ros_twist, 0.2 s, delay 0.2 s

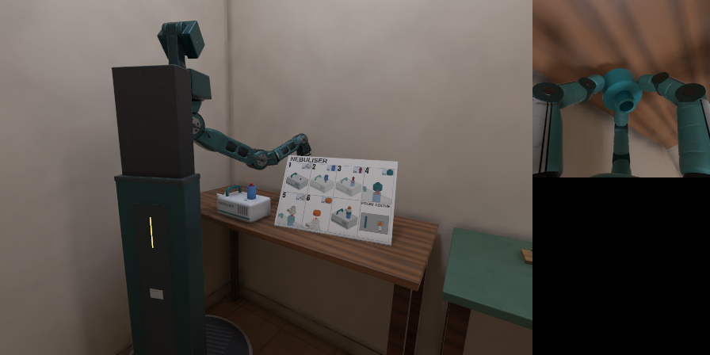R 488 -389 72, 1 29 -96, 3 96 29, 42, tips 0 -31 152, 26 15 152, -24 14 152. Base. Camera -851 -507 392, 96 21 -20, 21 -98 1

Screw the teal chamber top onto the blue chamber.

twist: {linear: {x: 0.000, y: 0.000, z: 0.039}, angular: {x: 0.00, y: 0.00, z: 0.00}}
gripper: {position: 0.028}
thumb: {thumb_x: 0.000, thumb_y: 0.000, thumb_z: 0.000}
index: {index_x: 0.000, index_y: 0.000, index_z: 0.000}
middle: {middle_x: 0.000, middle_y: 0.000, middle_z: 0.000}
cmd_vel: {linear: {x: 0.000, y: 0.000}, angular: {z: 0.00}}
